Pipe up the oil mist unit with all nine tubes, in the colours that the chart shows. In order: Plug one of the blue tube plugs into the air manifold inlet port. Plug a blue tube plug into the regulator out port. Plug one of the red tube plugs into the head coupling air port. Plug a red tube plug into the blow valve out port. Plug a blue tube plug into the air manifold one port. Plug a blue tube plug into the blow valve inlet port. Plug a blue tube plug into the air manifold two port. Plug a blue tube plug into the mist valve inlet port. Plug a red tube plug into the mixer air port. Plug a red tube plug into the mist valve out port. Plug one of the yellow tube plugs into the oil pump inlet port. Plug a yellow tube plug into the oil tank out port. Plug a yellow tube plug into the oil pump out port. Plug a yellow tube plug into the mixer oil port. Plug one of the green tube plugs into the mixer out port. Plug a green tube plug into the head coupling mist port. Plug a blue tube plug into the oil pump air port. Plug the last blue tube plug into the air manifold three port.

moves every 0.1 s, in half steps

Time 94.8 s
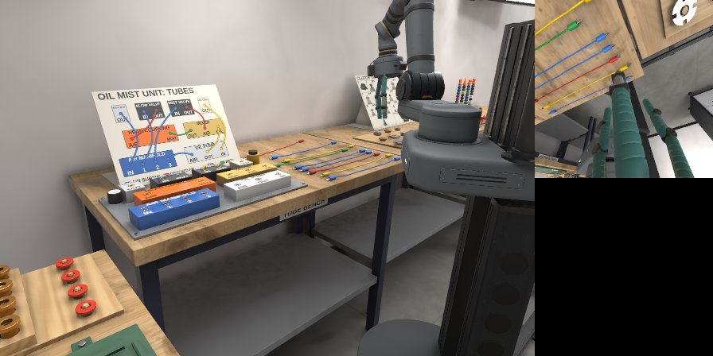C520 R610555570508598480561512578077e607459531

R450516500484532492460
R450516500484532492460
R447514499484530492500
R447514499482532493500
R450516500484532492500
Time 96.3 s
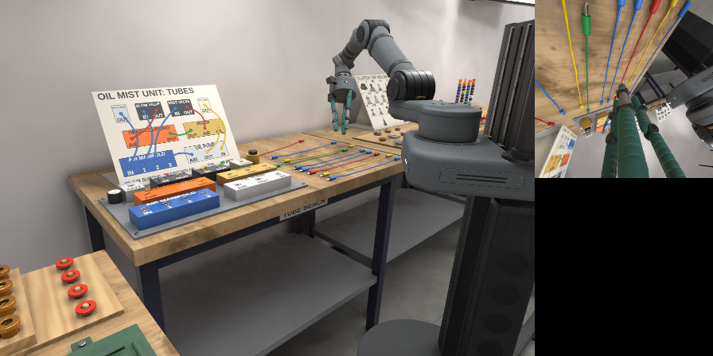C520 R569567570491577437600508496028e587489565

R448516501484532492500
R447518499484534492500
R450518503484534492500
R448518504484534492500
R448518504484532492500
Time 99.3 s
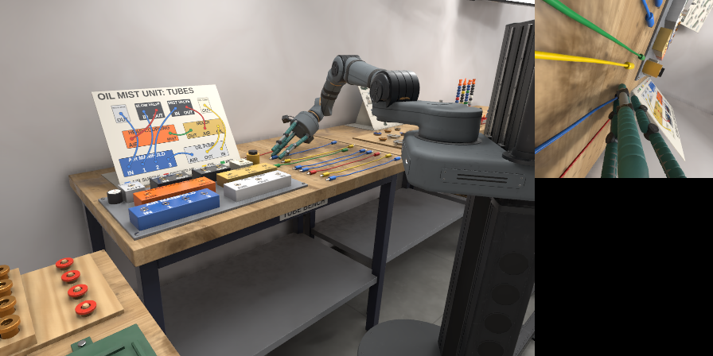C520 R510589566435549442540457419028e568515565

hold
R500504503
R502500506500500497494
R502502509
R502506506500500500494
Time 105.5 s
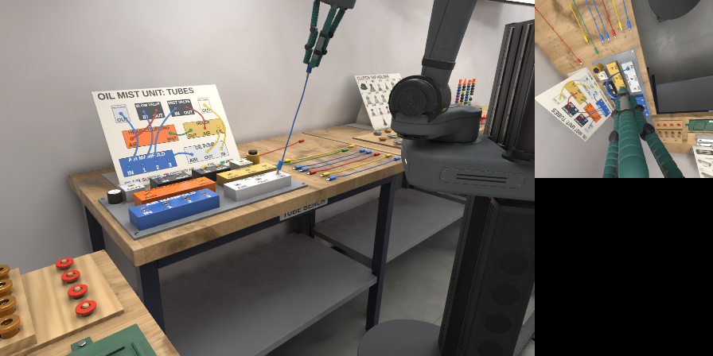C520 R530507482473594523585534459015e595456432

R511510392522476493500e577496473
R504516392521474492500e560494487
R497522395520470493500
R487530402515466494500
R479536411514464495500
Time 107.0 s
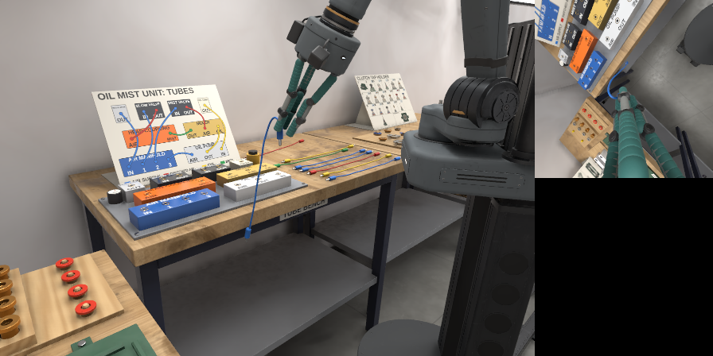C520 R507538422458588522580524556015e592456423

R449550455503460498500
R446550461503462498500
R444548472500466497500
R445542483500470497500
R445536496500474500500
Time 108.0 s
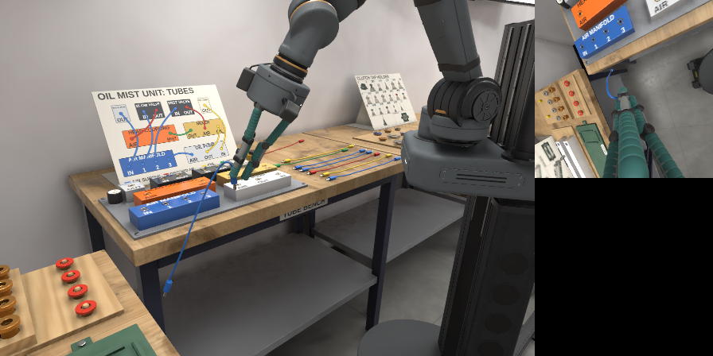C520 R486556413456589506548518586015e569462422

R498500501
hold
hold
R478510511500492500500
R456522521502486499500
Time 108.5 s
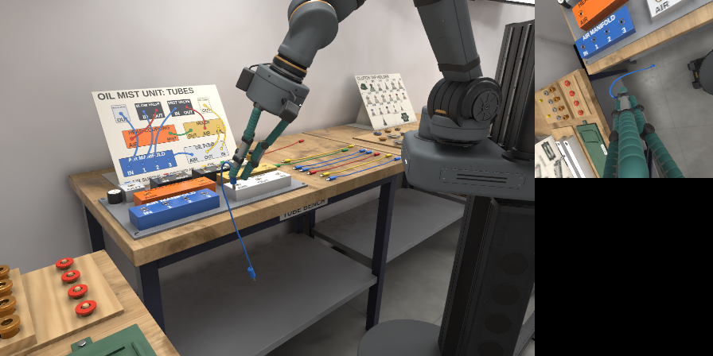C520 R485556413456589506548518586015e567462422

R443528530500486497500
R444526532499486498500
R448522531497486500500
R446516531497488502500
R440514530497490502500
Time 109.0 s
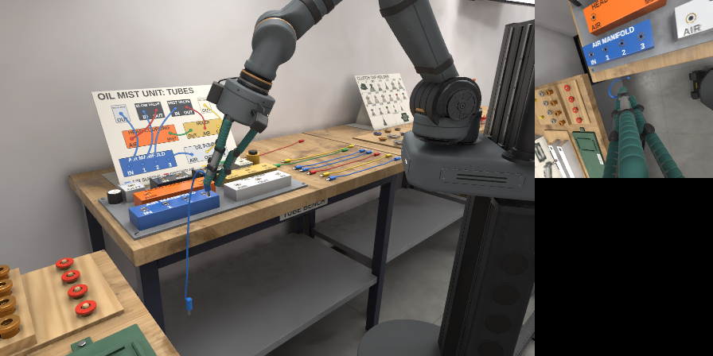C520 R470563422457590500536517592015e552466429

R432510526497490502500
R417500519495492504500
R402492513493496508500
R396496505492498509500
R403508500493498510500
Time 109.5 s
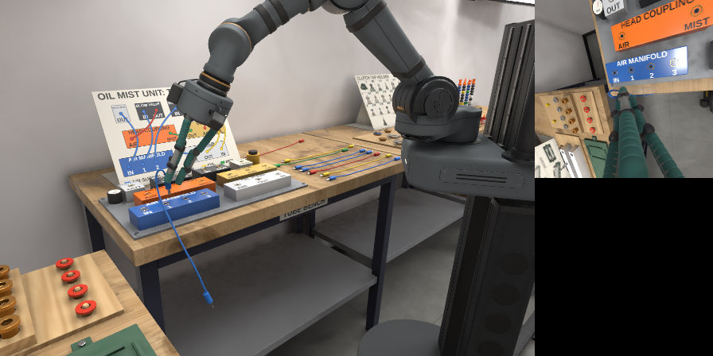C520 R447564427454589494530522593015e534474436

R433528497494500509500
R468540497
R489528496
R499510498
hold
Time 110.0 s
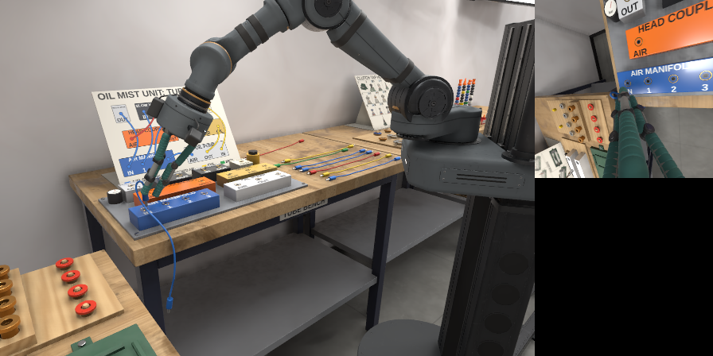C520 R437570426451587492529525592015e527481437

hold
hold
hold
hold
hold
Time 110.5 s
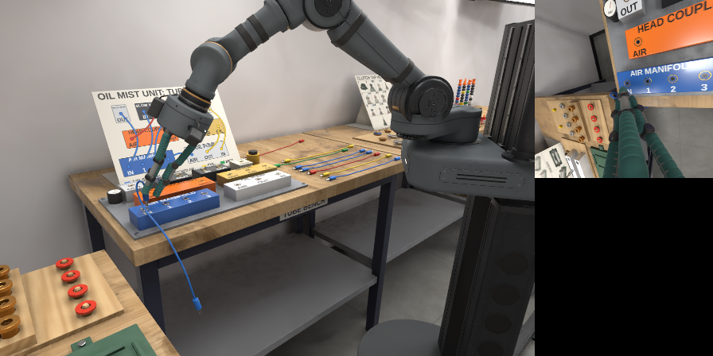C520 R437570426451587492529525592015e527481437

hold
hold
hold
hold
hold
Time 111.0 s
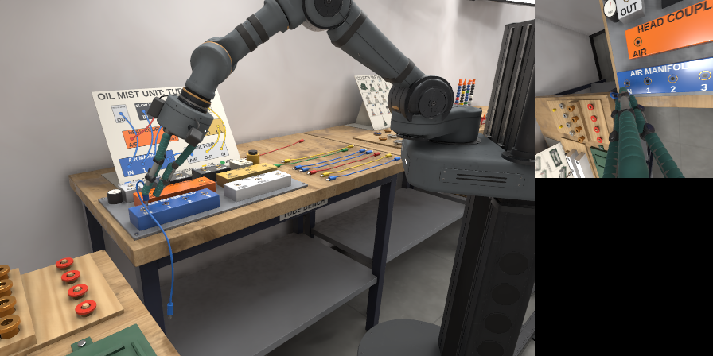C520 R437570426451587492529525592015e527481437

hold
hold
hold
hold
hold
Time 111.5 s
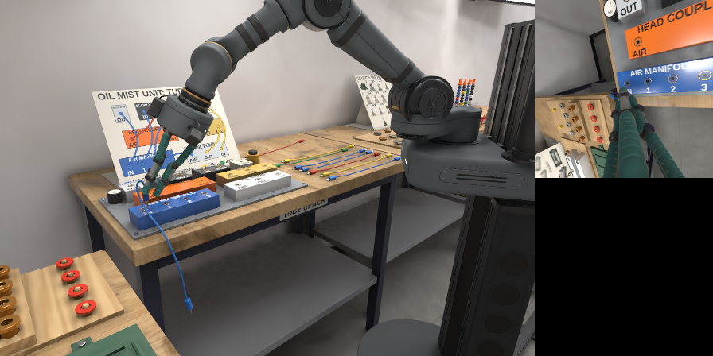C520 R437570426451587492529525592015e527481437

hold
hold
hold
hold
hold
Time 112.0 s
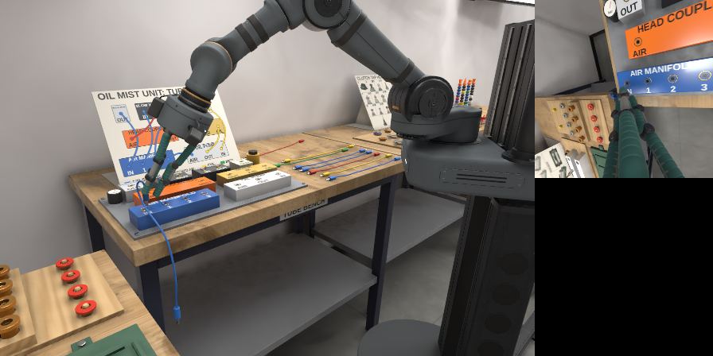C520 R437570426451587492529525592015e527481437

hold
hold
hold
R498500501
R490506510
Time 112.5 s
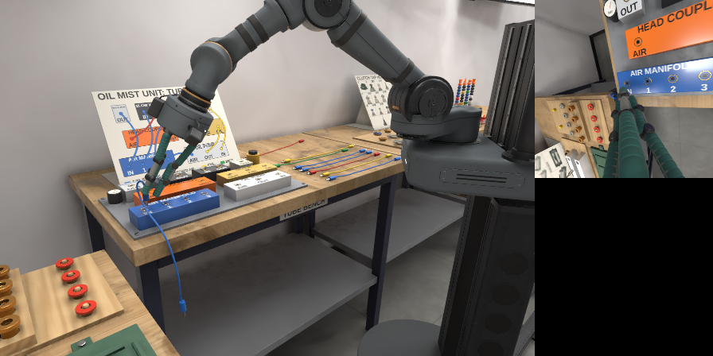C520 R437570426451587492529525592015e527481437

R483510518
R485514514
R492512506
R497512500
R500510500
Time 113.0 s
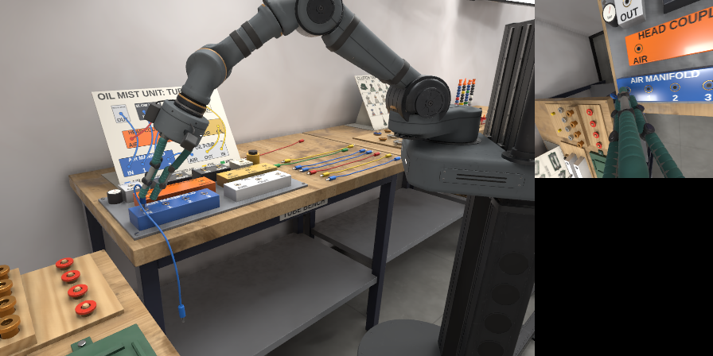C520 R435574429451587492529525592015e524484439

R500510500
R500510500
hold
hold
hold
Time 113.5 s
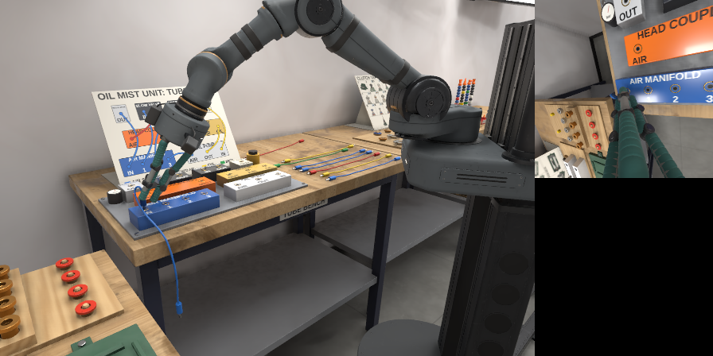C520 R434575429450586492529525592015e523484439

hold
R500510500499496498500
R500516500499492498500
R501520502502488499500
R501520502502484499500
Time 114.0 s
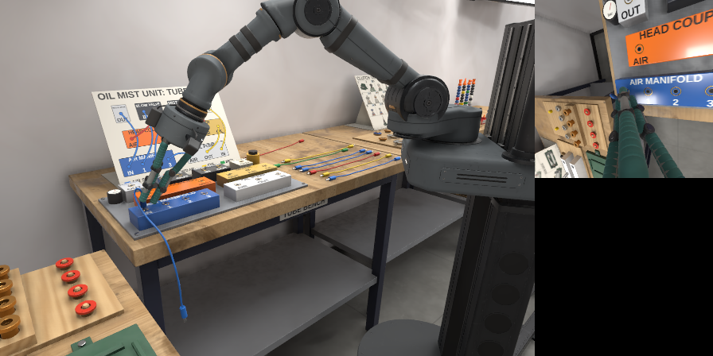C520 R434576429450586489524525594015e523484440

R504522502500480497500
R502524503499476496500
R502524503501476494500
R502526503502476496500
R504528502502482496500
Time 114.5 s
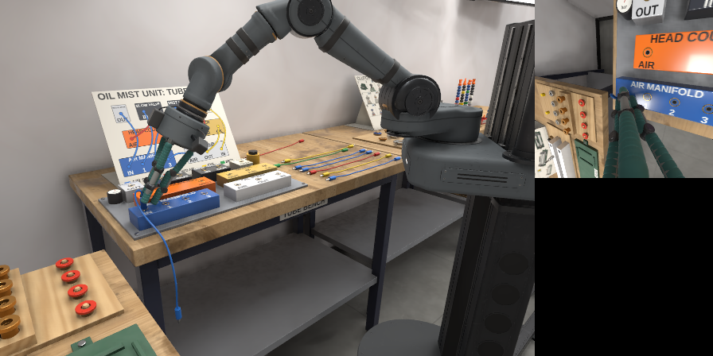C520 R434577430453586479504526597015e519484447

R501520502502488496500
R503520500502492493500
hold
hold
hold
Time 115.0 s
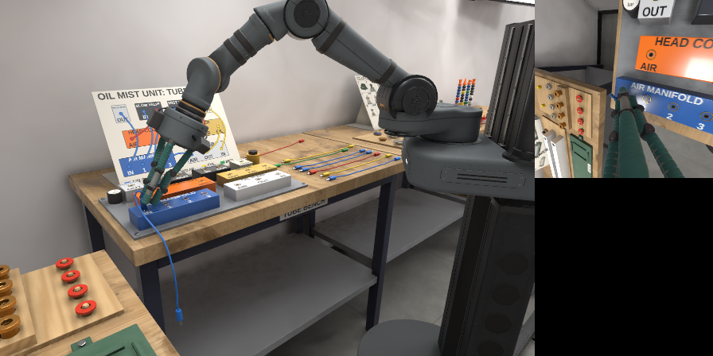C520 R434577430454586476498526597015e518485448

R503518500
R500508500
R499498498
R499494498
hold
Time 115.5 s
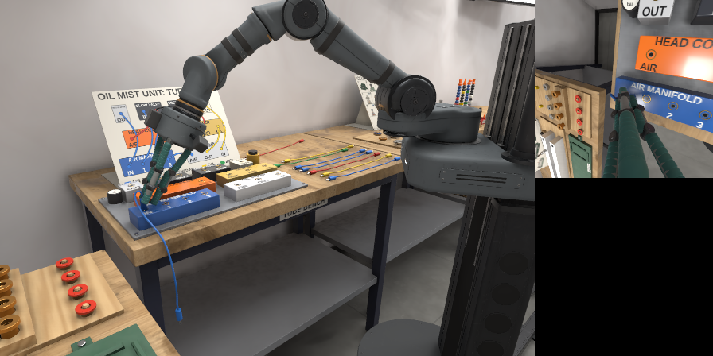C520 R434577430457587477498525597015e518485448

hold
R500496500498500501510
R500496500498500501508
hold
hold
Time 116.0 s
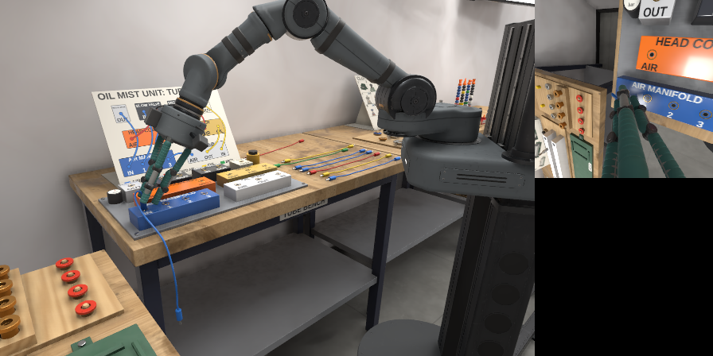C520 R434576430456587476498525597023e518485448

R501498502500500500509
R513474508
R530450510500502500532
R553448491500508500500
R568466464500516497500
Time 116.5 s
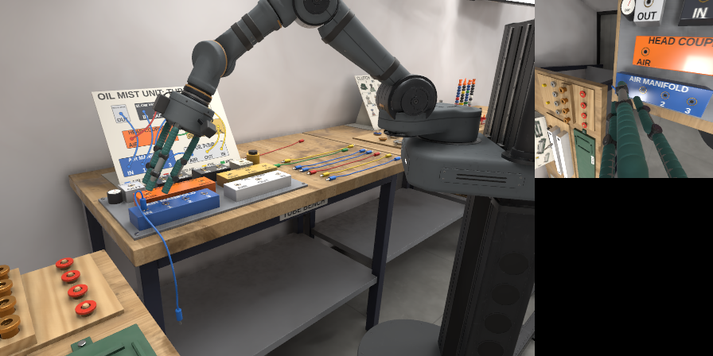C520 R440568431455586477501526597043e525477448

R571498435500522497500
R566526421500526497500
R562544416502528496500
R559554419502530496500
R553568428500532497500
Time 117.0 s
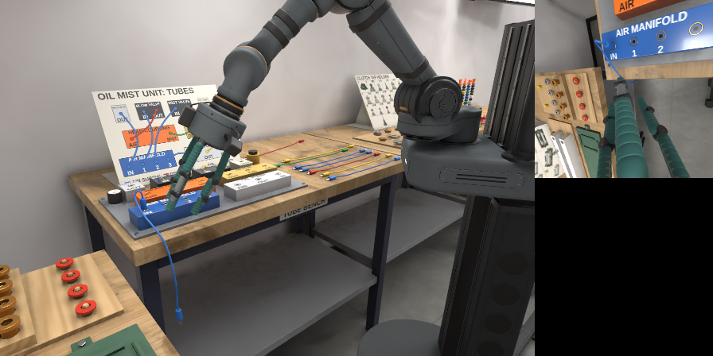C520 R456573413453587487521526594055e538474428

R543582441500532497500
R530598460500532497500
R519606478502532499500
R508610491500530500500
R504604499500526500500
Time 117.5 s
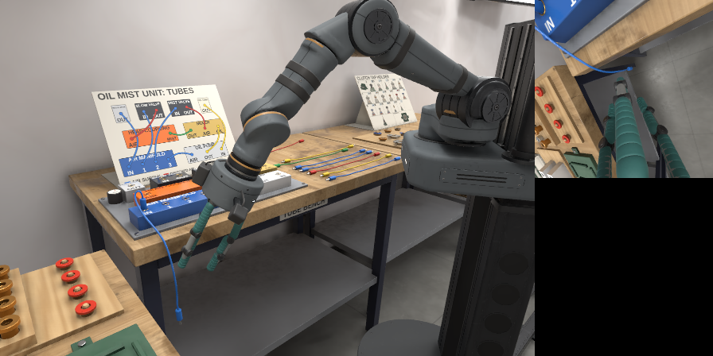C520 R464600401453588501550525583055e541496412

R501588502500522500500
R501566502501516502500
R500536500501508502500e498532491
R502512499
hold
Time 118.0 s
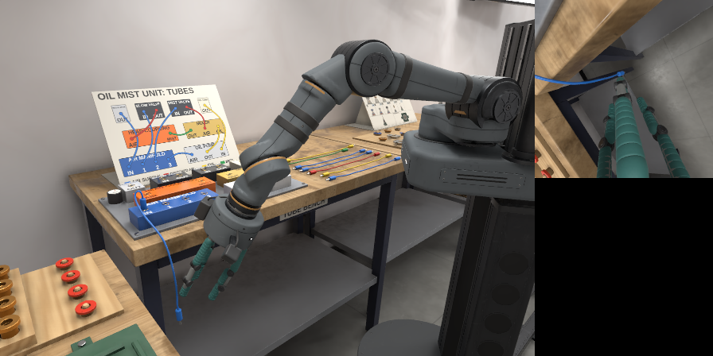C520 R464614402454588507559525577055e541509409

hold
R495522506502500499500
R488546514503500498500
R478564521503500498500
R473566520503500498500
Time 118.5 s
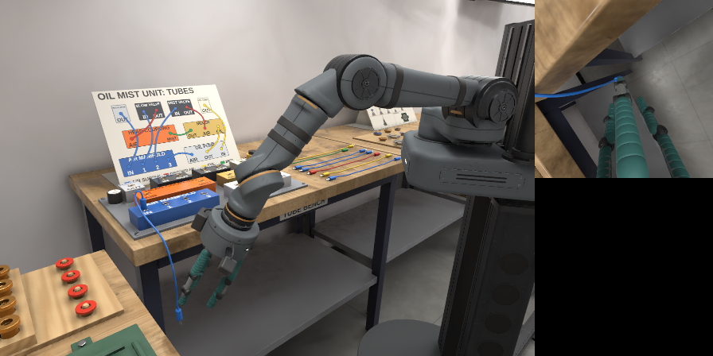C520 R462623404455589508560523577055e537517409

R468560517
R464550512502500499490
R467536510500500500500
R472524506
R484512502
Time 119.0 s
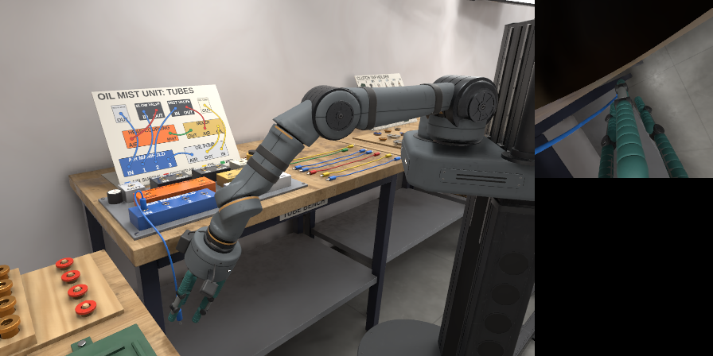C520 R454634408457590510561521577045e528529411

hold
hold
R500498500500500500487
hold
hold
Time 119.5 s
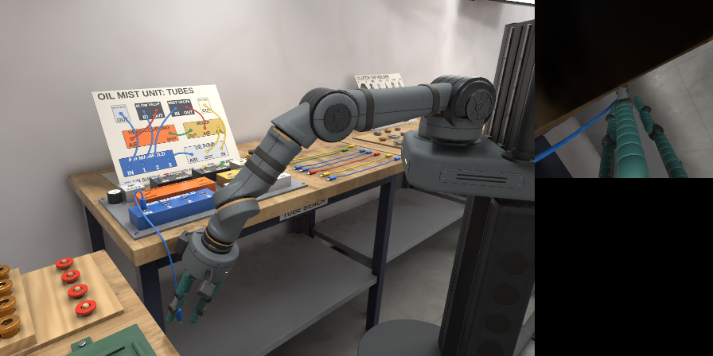C520 R453635408456589510560521577043e527530412

hold
R500500500500500500488
hold
hold
hold
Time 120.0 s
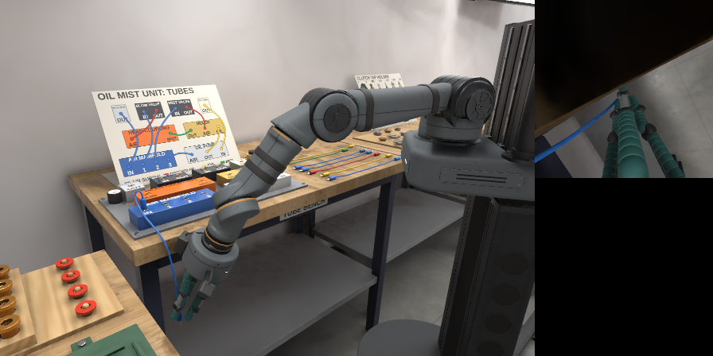C520 R453635408456589510560521577021e527530412

hold
hold
R503498500
R504496499
hold
hold
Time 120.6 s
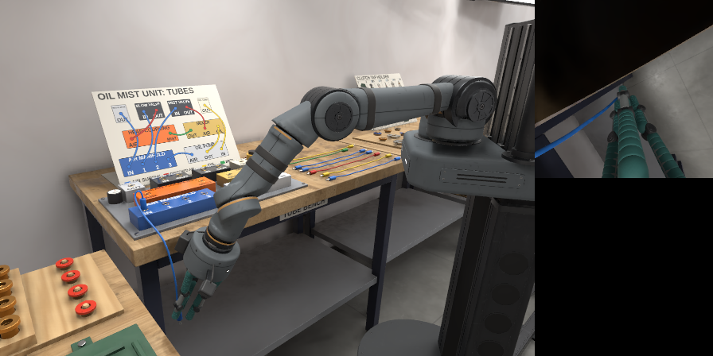C520 R453635408456589510560521577021e528529412

R500500500
R500500500500500500480
hold
hold
hold
hold
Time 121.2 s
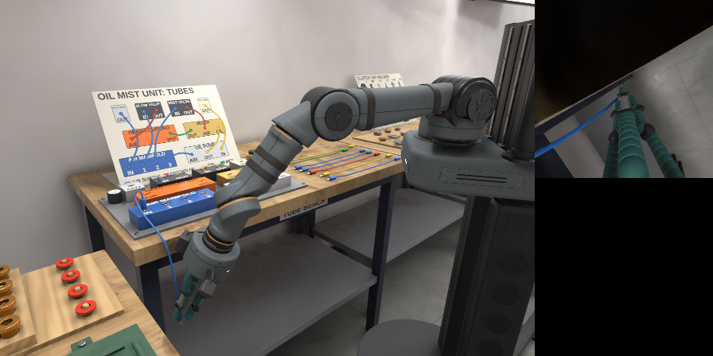C520 R453635408456589510560521577016e528529411

hold
hold
hold
hold
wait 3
R505468496
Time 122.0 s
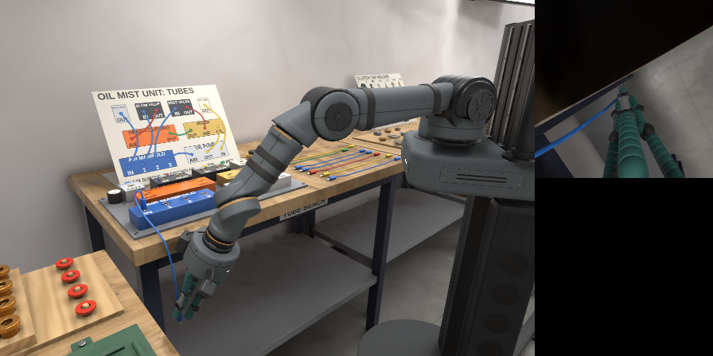C520 R453634408457590510560521577015e528529411

R511436494
R514408492
R515398494
R514392495
R512392496
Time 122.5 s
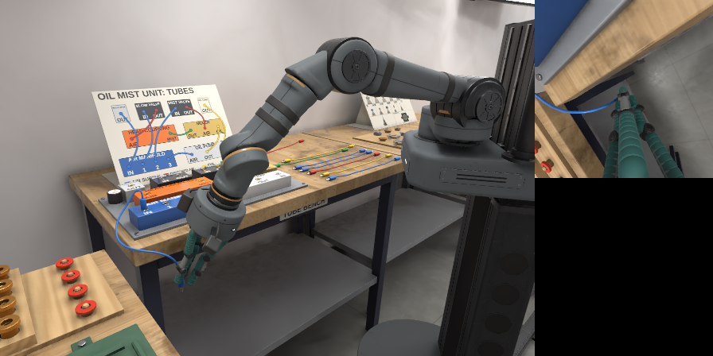C520 R457608406456589509560522577015e534508411

R509390498500500500500
R508390504
R504388509500498500500
R500388513
R496390518500498497500
